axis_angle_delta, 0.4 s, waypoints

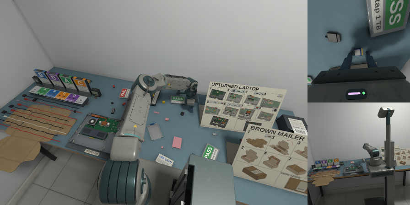R -149 -620 17, -24 0 -97, -1 -100 0, 41. Base. Head -74 49. Camera -56 74 816, 18 -64 -75, -96 -27 0

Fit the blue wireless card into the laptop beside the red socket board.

position: 0.0 0.1 -0.3; rotation: -0.94 0.35 0.01 0.1; gripper: 2.2
base: 0.0 0.0 0.0
